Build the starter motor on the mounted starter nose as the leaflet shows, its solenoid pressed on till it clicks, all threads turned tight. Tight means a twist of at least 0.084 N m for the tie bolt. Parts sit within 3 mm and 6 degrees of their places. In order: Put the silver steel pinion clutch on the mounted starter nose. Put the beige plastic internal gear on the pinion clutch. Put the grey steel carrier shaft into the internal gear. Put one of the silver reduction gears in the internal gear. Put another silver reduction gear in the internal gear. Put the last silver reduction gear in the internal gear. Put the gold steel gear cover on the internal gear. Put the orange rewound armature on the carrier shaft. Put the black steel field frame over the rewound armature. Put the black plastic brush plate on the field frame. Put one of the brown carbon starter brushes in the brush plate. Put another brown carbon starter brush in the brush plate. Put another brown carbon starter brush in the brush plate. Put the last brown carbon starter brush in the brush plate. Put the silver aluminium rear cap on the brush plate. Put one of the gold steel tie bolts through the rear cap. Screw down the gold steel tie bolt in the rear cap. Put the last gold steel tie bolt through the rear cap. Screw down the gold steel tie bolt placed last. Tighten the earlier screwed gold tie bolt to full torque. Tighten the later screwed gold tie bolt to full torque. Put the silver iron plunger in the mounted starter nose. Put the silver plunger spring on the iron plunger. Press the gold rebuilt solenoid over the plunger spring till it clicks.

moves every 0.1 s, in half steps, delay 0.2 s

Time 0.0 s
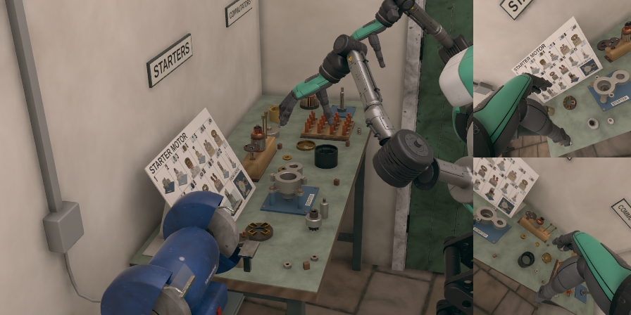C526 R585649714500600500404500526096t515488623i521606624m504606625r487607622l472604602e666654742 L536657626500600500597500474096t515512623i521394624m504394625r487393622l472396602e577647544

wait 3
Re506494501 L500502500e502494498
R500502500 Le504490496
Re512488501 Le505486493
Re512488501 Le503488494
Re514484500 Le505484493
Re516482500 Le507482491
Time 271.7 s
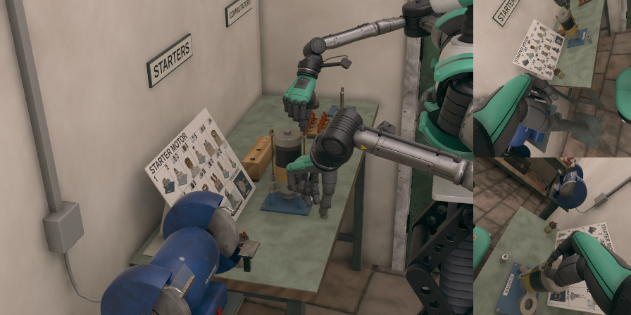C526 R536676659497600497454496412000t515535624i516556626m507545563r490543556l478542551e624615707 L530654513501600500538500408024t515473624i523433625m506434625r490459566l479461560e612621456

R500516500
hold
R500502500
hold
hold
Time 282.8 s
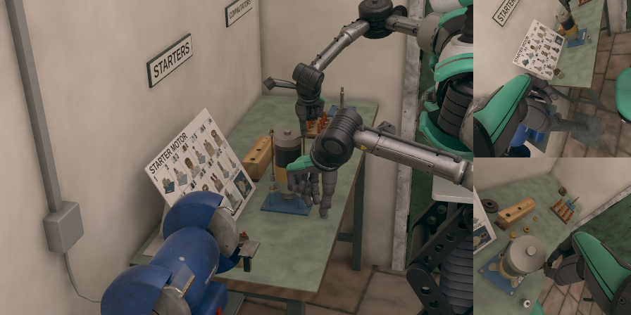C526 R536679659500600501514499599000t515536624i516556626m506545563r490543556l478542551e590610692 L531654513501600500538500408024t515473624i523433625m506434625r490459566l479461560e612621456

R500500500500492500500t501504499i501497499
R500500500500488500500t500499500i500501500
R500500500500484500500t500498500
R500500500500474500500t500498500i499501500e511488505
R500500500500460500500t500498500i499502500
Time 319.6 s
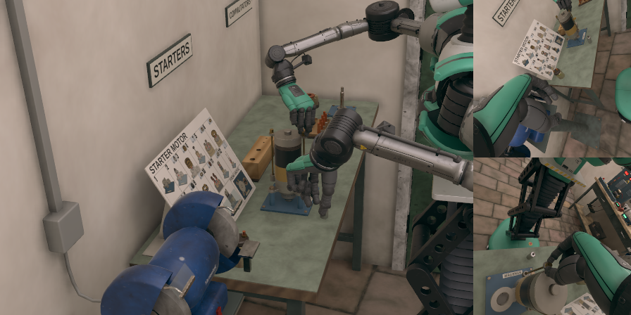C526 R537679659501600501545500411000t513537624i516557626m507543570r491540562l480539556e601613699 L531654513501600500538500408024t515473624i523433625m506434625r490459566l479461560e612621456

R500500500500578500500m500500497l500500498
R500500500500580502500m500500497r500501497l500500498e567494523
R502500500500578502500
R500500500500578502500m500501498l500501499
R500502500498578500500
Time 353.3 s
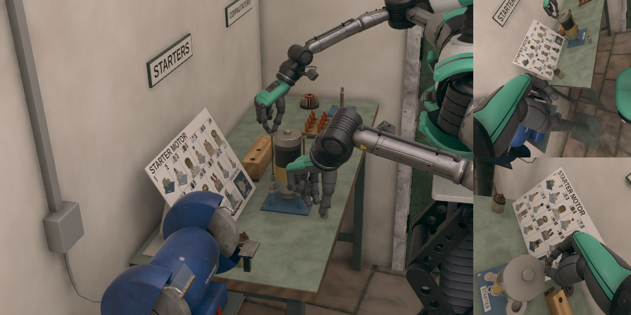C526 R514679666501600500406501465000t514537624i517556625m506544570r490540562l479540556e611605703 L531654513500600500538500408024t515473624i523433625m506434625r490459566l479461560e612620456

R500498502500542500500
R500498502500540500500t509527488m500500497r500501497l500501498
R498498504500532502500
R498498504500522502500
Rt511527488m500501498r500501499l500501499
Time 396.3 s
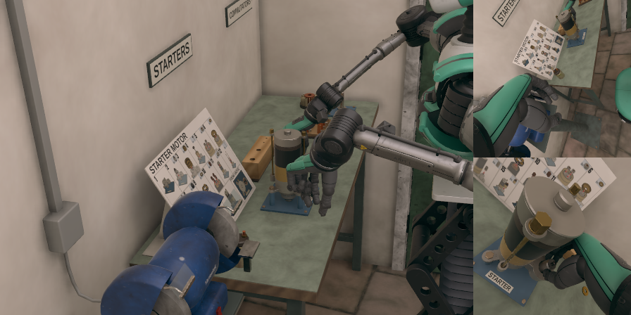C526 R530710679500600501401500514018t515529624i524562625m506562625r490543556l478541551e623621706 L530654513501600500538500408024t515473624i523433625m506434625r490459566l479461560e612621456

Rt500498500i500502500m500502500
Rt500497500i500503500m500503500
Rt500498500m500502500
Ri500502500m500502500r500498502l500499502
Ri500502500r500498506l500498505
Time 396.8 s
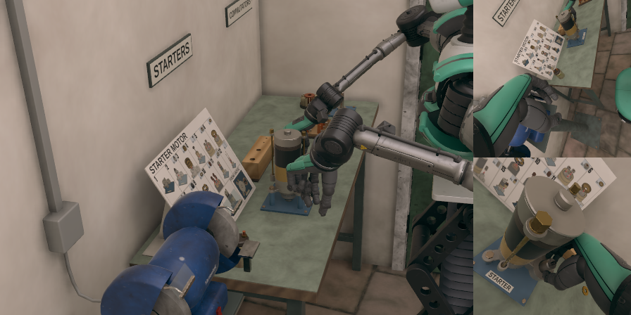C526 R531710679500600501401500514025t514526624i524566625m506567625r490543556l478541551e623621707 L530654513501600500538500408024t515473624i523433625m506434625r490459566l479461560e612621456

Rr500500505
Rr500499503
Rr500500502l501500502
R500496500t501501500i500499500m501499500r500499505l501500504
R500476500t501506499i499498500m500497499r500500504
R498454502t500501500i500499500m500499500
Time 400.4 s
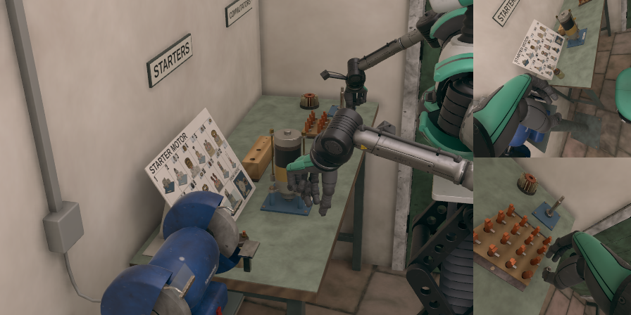C526 R594719782500600500526500597024t515527625i524566625m506566625r490541566l479539560e637623707 L531654513501600500538500408024t515473624i523433625m506434625r490459566l479461560e612621456

R504524502
hold
hold
hold
hold
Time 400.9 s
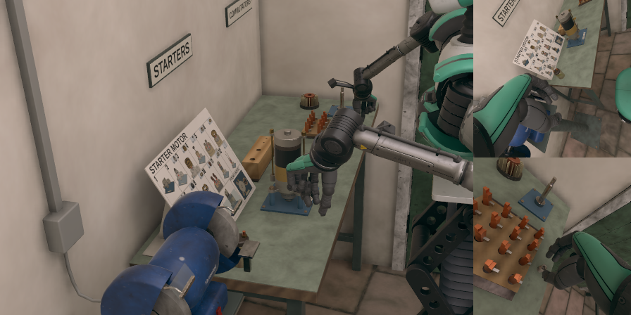C526 R598726784501600501531499595024t515527625i524566625m506566625r490541566l479539560e634626707 L530654513501600500538500408024t515473624i523433625m506434625r490459566l479461560e612621456

R500520500
R500538498
R500540498
R500528500
R500514500
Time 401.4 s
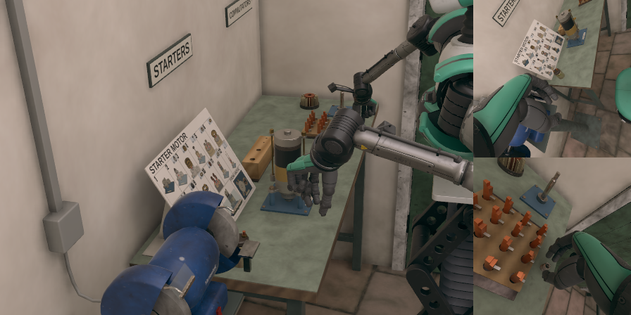C526 R598731783501600501531499595024t515527625i524566625m506566625r490541566l479539560e630630706 L530654513501600500538500408024t515473624i523433625m506434625r490459566l479461560e612621456

hold
hold
hold
Rt500505500i500498500m500498500
Rt500507500i500496500m500495500
R502500500498500500500i500495500
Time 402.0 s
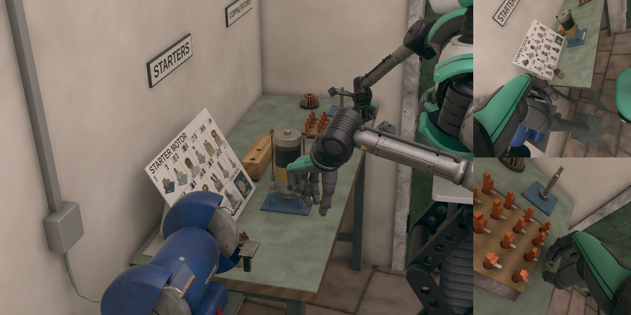C526 R598733783501600501531499595023t515528625i524566625m506566625r490541566l479539560e629631706 L531654513501600500538500408024t515473624i523433625m506434625r490459566l479461560e612621456

Rt500506500i500495500m500495500
Rt500505500i500495500m500495500
Rt500505500i500495500m500495500
Rt500501499i500495500m500501500
Rt500505498i499499499m500499499
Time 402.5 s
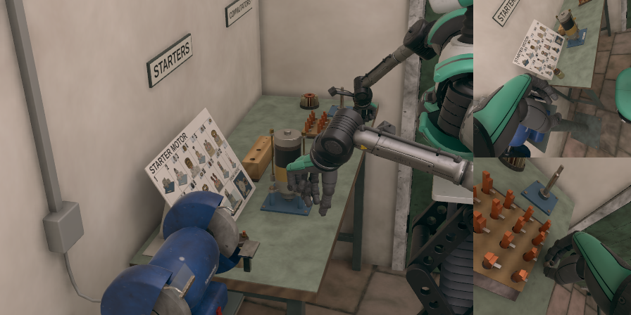C526 R599733783501600500531500595009t515535625i524559626m506559626r490541566l479539560e629631706 L531654513501600500538500408024t515473624i523433625m506434625r490459566l479461560e612621456

Rt500509497i499498499m500497498r500500498l500500498
Rt501510497m500495498r500500497l501500497
Ri499497499
Ri499496499r500500497l501501497
Rm500494498r500500497
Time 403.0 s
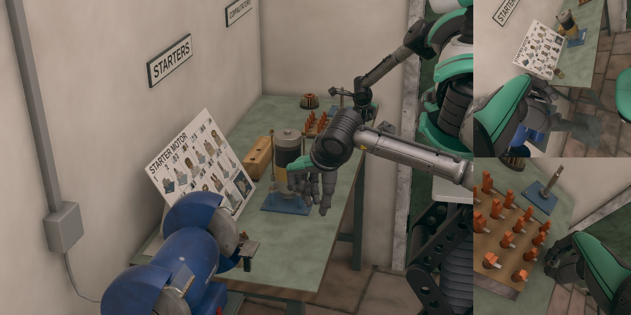C526 R599733783501600500531500595007t515537624i524559626m506560625r490540564l479539557e629631706 L531654513501600500538500408024t515473624i523433625m506434625r490459566l479461560e612621456

Rt500507498l500500498
Rm500495498r500500497l500500498
R500494500
R500472500r500500497l500501498
R498448498
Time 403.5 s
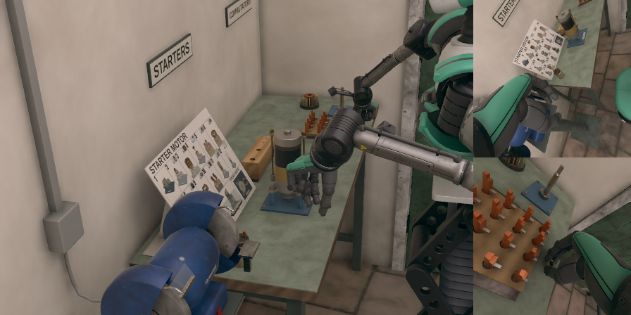C526 R599733783501600500531500595007t516537624i524558626m506560625r490540560l479540554e629631706 L530654513501600500538500408024t515473624i523433625m506434625r490459566l479461560e612621456

R492428497500498500500
R481418494500494500500t500509497r499501499l500501498
R454422485500486500500t500510497i499496498m499494498
R427434474500478500500t500511496i499495498r500501499
R408448466500472500500m500494497r500501499
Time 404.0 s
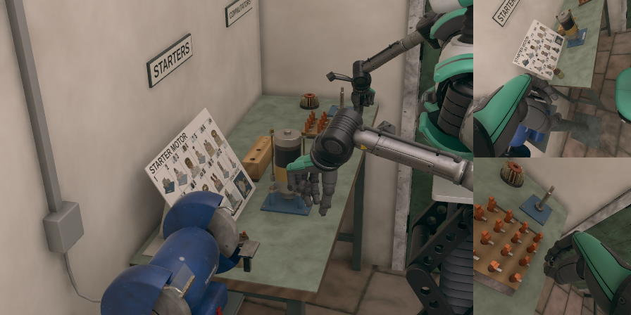C526 R594715782501600500527499596007t516537624i524558625m506560625r490541557l478541552e640622707 L531654513500600500538500408024t515473624i523433625m506434625r490459566l479461560e612621456

R401456460500468500500
R401464454498466500500t500507498i500497499m500495498r500501499
R404466450498464500500r500501499e478488502
R407470444500464502500
R411472437500464502500i499497499
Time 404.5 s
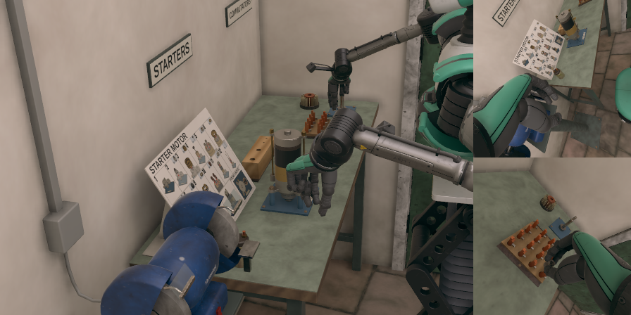C526 R569704771501600500498500600007t515537624i524558625m506559625r490542556l478542551e637619708 L530654513501600500538500408024t515473624i523433625m506434625r490459566l479461560e612621456

R416476431500462500500
R420476426500460500500
R427480419498462500500
R435482416498462500500
R442484412498462500500e492490499
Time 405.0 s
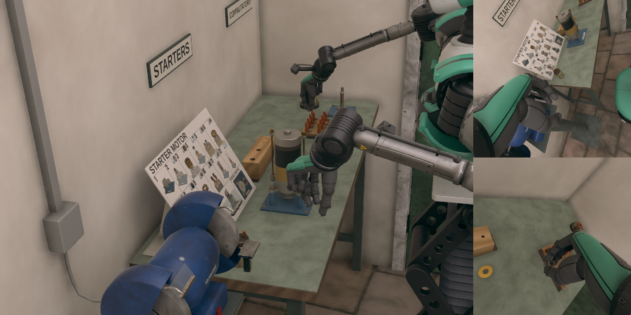C526 R547698752501600500464500593007t515537624i524558625m506559625r490543556l478542551e632618708 L530654513501600500538500408024t515473624i523433625m506434625r490459566l479461560e612621456

R448484407500462502500e490488501
R455486402500460502500
R463490397498460500500
R470486393498462500500t500509498
R478492390498462500500t500509497
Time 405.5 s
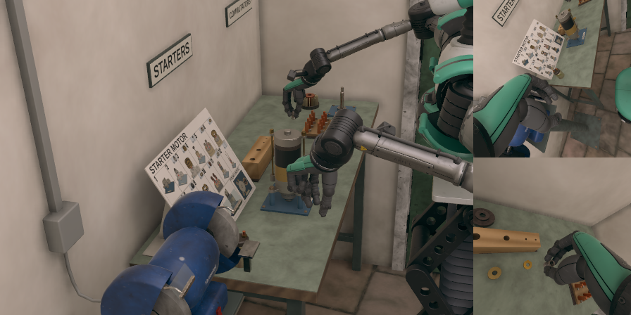C526 R533694727500600500433500574007t515537624i524558625m506559625r490543556l478542551e630616708 L530654513501600500538500408024t515473624i523433625m506434625r490459566l479461560e612621456

R486496389498462500500t500510497i499496499m500494498
R490496388498464500500t500511496m500494497
R496498388500466500500m500493497e490496499
R502504389500466500500e488492499
R507508401498470500500i499495498e490496499
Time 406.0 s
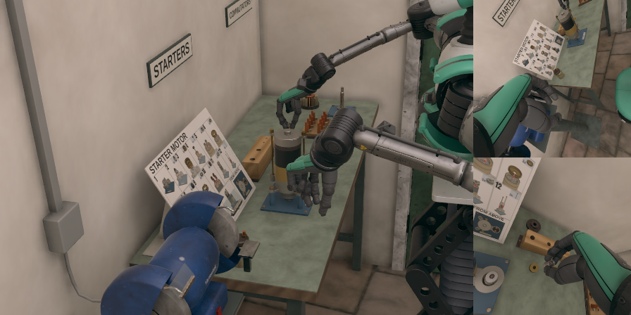C526 R529693697501600500412501548006t515538624i524558625m506559625r490543556l478542551e629616708 L531654513501600500538500408024t515473624i523433625m506434625r490459566l479461560e612621456

R509516417498476500500
R506522447498486500500
R503528475500494500500
R501520494
hold
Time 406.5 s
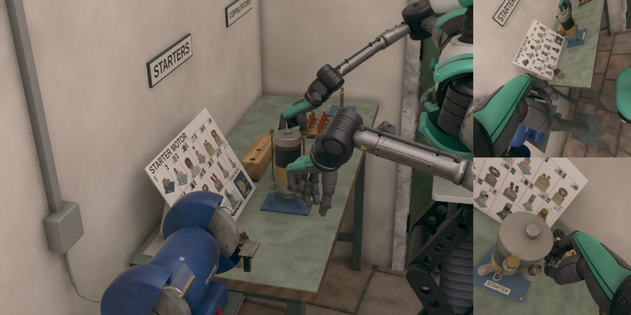C526 R531697679500600500405500532006t515537624i524558625m506559625r490543556l478542551e625617707 L531654513501600500538500408024t515473624i523433625m506434625r490459566l479461560e612621456

hold
hold
R500512500498500498500
R500526500
R500528500
R500520500
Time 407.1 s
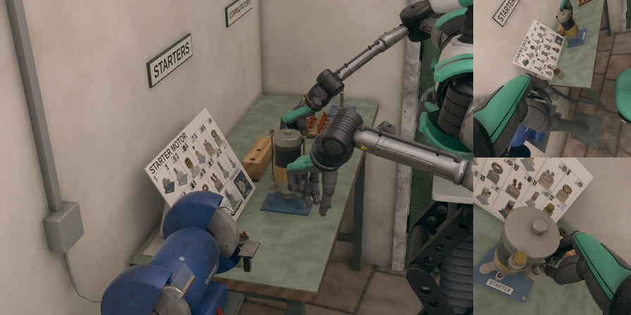C526 R531701679501600499405502531006t515537624i524558625m506559625r490543556l478542551e624618707 L531654513501600500538500408024t515473624i523433625m506434625r490459566l479461560e612621456

R500510500
hold
hold
hold
Rt499510497i499496499m500493497
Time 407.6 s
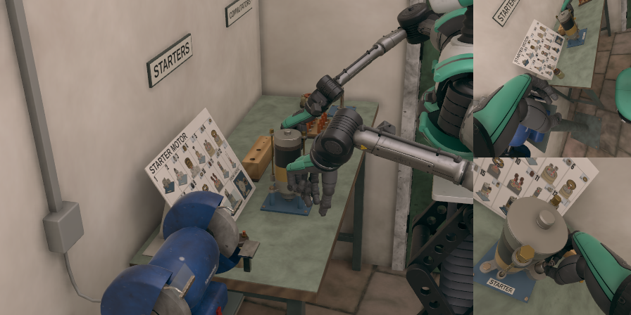C526 R531704679501600499405501531006t515537624i524558625m506559625r490543556l478542551e623619707 L531654513501600500538500408024t515473624i523433625m506434625r490459566l479461560e612621456

Rt499509497m500494497
Rt500504499i500498500m500497499
Rt501500500i500500499m500501500
Rt500499500i500501500
Rt500499500i500502500m500502500
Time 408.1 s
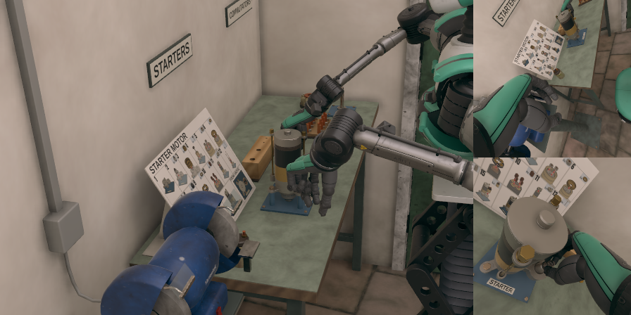C526 R531704679501600499405501531008t515536625i524558625m506560625r490543556l478542551e623619707 L531654513501600500538500408024t515473624i523433625m506434625r490459566l479461560e612621456

Rt500498500i500503500m500502500
Rt500497500i500504500m500503500
Ri500503500
Rt500497500i500501500m500501500r500498502l500499501
Rr500498506l500498505
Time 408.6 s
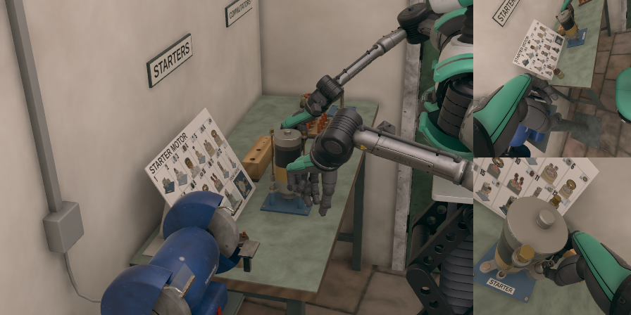C526 R531704679501600499405501531015t515533625i524562625m506563625r490543556l478542551e623619707 L530654513501600500538500408024t515473624i523433625m506434625r490459566l479461560e612621456

Rr500500505l500499504
Rr500499503l500499503
Rr500500502l501498503
Rr500500502l501498503
Rr500500502
Rt500499500i500501500r500500502
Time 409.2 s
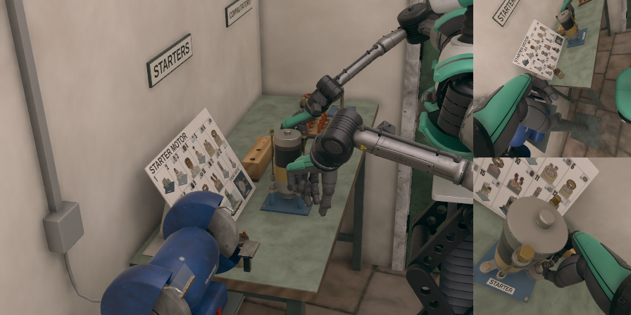C526 R531704679501600499405501531017t515531625i524562625m506563625r490540562l478539557e623619707 L530654513501600500538500408024t515473624i523433625m506434625r490460566l479461560e612621456

R500480500t500493500i500507500m500506500r500500502l500501501
R500454500t500488500i500512501m500512500r500500502
R500424500t500484500i500516501m500516500l500501501
R500402498500498500500t500484500i500516500m500516500
R492392485500496500500r500500501e512470503
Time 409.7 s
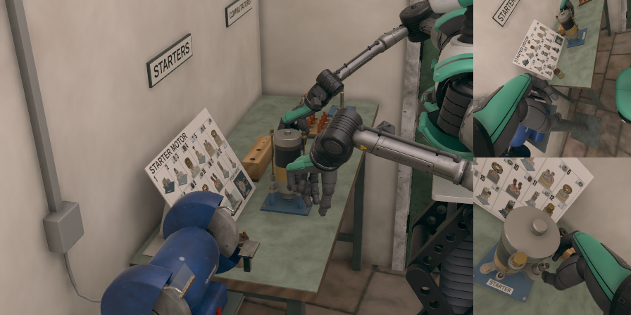C526 R531695679501600499405501531039t515520625i524574626m506574625r490541565l479539559e626617707 L530654513501600500538500408024t515473624i523433625m506434625r490459566l479461560e612621456

R484394467500492500500e494470501
R474408444500488500500e469470493
R464428423500484500500e447470490
R458450410500480498500
R453468402500478500500
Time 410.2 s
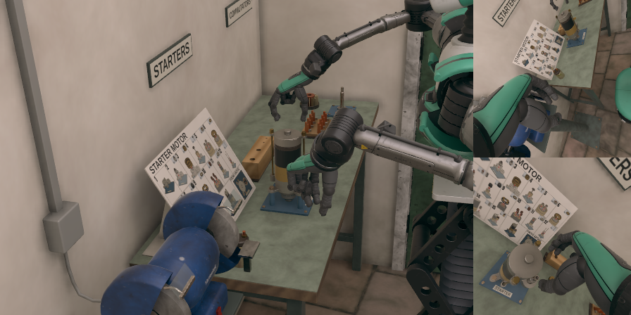C526 R526670668500600499403501523060t515510625i524584625m506584625r490541566l479539559e622609706 L531654513501600500538500408024t515473624i523433625m506434625r490459566l479461560e612621456

R453488398500476500500
R452500394500476500500e414484463
R451510397500476502500
R453518398500478502500
R453524398500478502500
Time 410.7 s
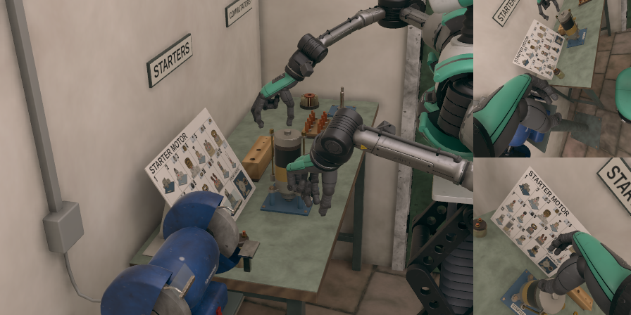C526 R513667641501600500400501502060t515509625i524584625m506584625r490541566l479539559e600605698 L531654513501600500538500408024t515473624i523433625m506434625r490459566l479461560e612621456

R455532400500478502500e423510442
R456540404500478502500e429514439
R456546406498478502500e435522435
R458554410498480500500
R461562414500480502500
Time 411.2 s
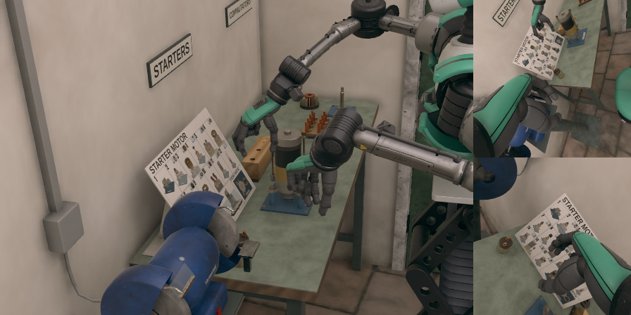C526 R501676615501600500402501481060t515509625i524584625m506584625r490541566l479539559e580609682 L530654513501600500538500408024t515473624i523433625m506434625r490459566l479461560e612621456

R461570420500482502500
R464578425500484502500
R469586439500486502500e471552433
R477594452500488502500e479552438
R487584473
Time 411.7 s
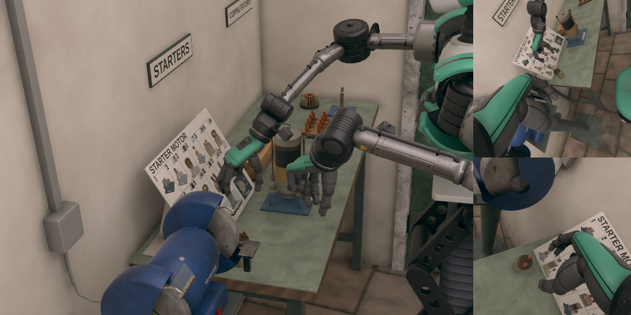C526 R491695594501600501406502466060t515509625i524584625m506584625r490541566l479539559e568621662 L530654513501600500538500408024t515473624i523433625m506434625r490459566l479461560e612620456

R495566490498498502500
R498540502
R500516502
R500502500500500502500
R500500500
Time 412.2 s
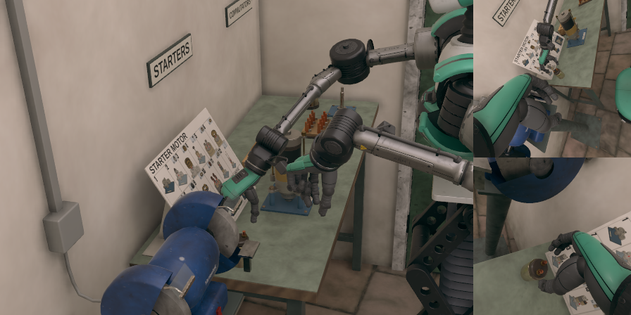C526 R489709590501600500407501463060t515509625i524584625m506584625r490541566l479539559e567629656 L530654513501600500538500408024t515473624i523433625m506434625r490459566l479461560e612621456

hold
R500512502
R498528502
R500542500
R500546500
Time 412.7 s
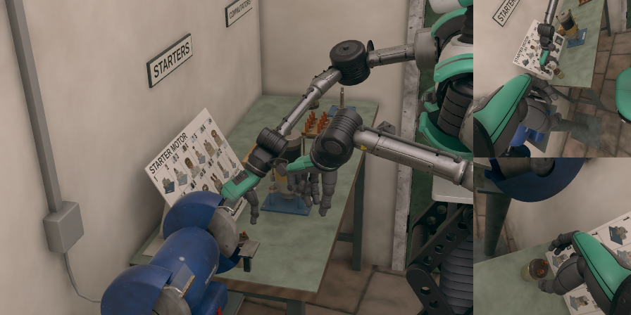C526 R489712590500600501407500463060t515509625i524584625m506584625r490541566l479539559e567631655 L530654513501600500538500408024t515473624i523433625m506434625r490459566l479461560e612621456

R500540500
R500528500e499510488
R500514500
hold
hold
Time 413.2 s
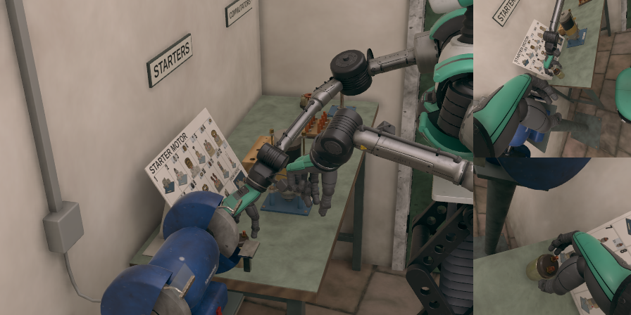C526 R489721590500600501407500463060t515509625i524584625m506584625r490541566l479539559e567636652 L530654513501600500538500408024t515473624i523433625m506434625r490459566l479461560e612621456

hold
Rt500502500i500499500m500499500
Rt500507500i500493500m500493500
Rt500512500i500488500m500488500
Rt500511500i500488500m500488500
Rt500511500i500488500m500488500
Rt500505499i499498500m500498499
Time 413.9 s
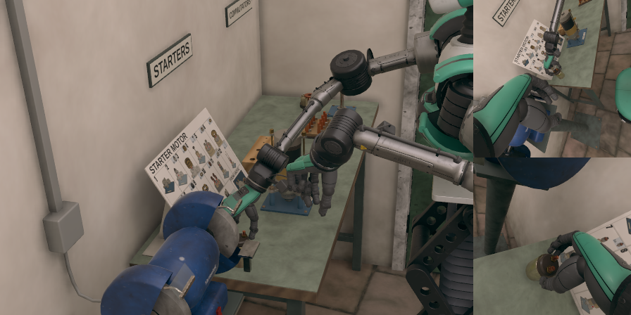C526 R489721590500600501407500463042t515518625i524575625m506575626r490541566l479539559e567636652 L530654513501600500538500408024t515473624i523433625m506434625r490459566l479461560e612621456

Rt501521494i498491497m500491496r500500498l500500498
Rt503537487i497484495m499484493r500500497l501500497
Rt504541484i498481494m499481492
Rt505541484i498478494m499477492r500500497l501501497
Rr500500497
Rl500500498
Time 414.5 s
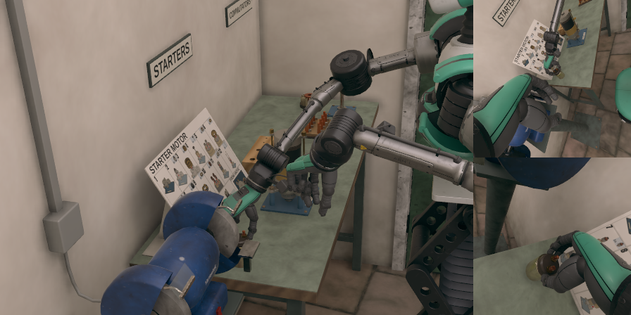C526 R489721590500600501407500463039t515521624i524574625m506575625r490541563l479539557e567636652 L531654513501600500538500408024t515473624i523433625m506434625r490459566l479461560e612621456

Rm500477491r500500497l500500498
hold
R500482500r500500497l500501498
R500458502
R503426508500502500500
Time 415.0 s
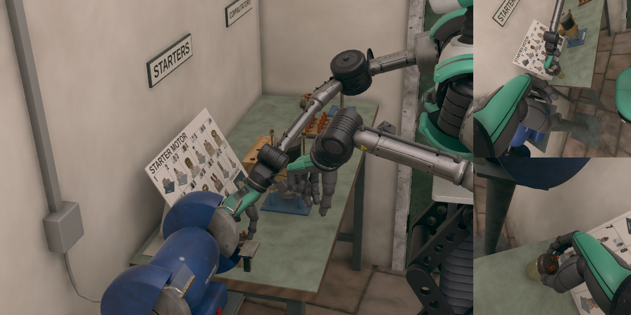C526 R489721590500600501407500463038t515521624i525573625m506574626r491540559l479540553e567635652 L531654513501600500538500408024t515473624i523433625m506434625r490459566l479461560e612621456

R510400517500504500500r499501498l500501499
R515392531500506500500e508434553
R521394544500508500500e517434561
R526402556500510500500r500502499e525442566
R529410561500512500500e531448565
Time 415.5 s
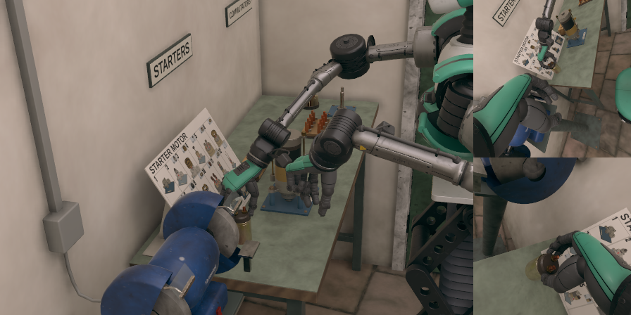C526 R491699595500600501406500466038t515521624i525574625m506575626r490541557l478542551e569621664 L530654513501600500538500408024t515473624i523433625m506434625r490459566l479461560e612620456

R531414567500514498500e537448562
R534418573500514498500e545452564
R537424579500516500500e553458565 Le498496500
R539430582500516500500e559462562
R539434584500516500500e563468558
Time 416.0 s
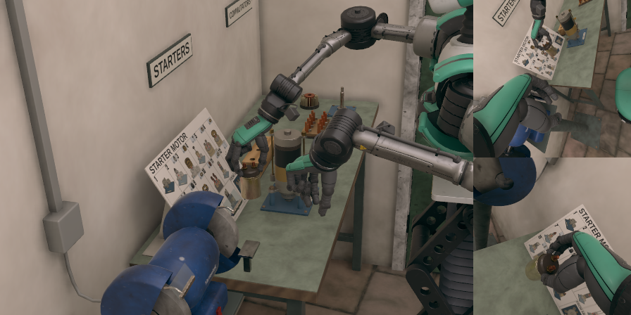C526 R499677612499600501403499477038t515521624i525574625m506575626r490543556l478542551e580609682 L530654513501600500538500408024t515473624i523433625m506434625r490459566l479461560e612620456

R539436586500518500500e568476557
R542442590500518498500e572482553
R542444592500518500500e575478546
R544452594500518500500
R544456594500520500500
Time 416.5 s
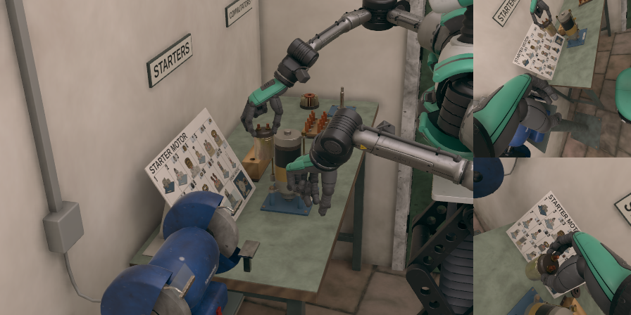C526 R509661635499600500400499493038t515521624i525574625m506575626r490543556l478542551e598603696 L530654513501600500538500408024t515473624i523433625m506434625r490459566l479461560e612620456

R544460596500520498500
R545466598500520498500
R545476600500520500500e583512525
R547486602502520500500e583512519
R544506594502518500500
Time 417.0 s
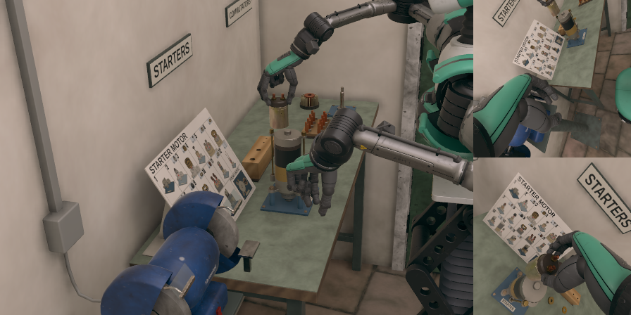C526 R521652660498600500401498511038t515521624i525574625m506575626r490543556l478542551e620604705 L530654513501600500538500408024t515473624i523433625m506434625r490459566l479461560e612621456

R537526581500516500500
R524556556500512500500
R511580527
R503596506
R502600500
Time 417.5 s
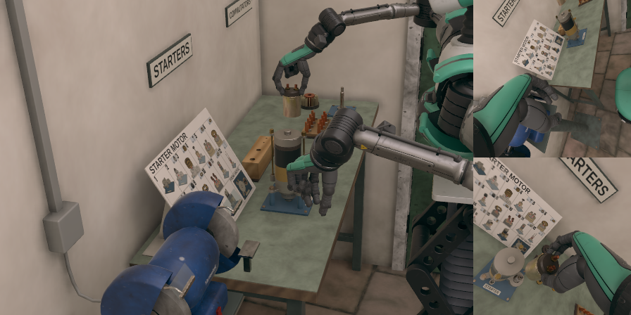C526 R531660680498600501403498525038t515521624i525574625m506575626r490543556l478542551e634611708 L531654513501600500538500408024t515473624i523433625m506434625r490459566l479461560e612620456

R502584498
R502560500e486506500
R500532500
Ri496477494m500476490l500500499
hold
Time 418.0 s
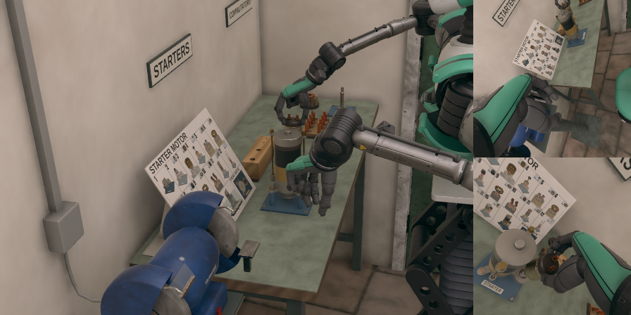C526 R531682681499600501403498525038t515521624i525574625m506575626r490543556l478542551e632614708 L530654513501600500538500408024t515473624i523433625m506434625r490459566l479461560e612620456

hold
hold
R499510494504502498500
R499524490506504497500
R499534492504504498500
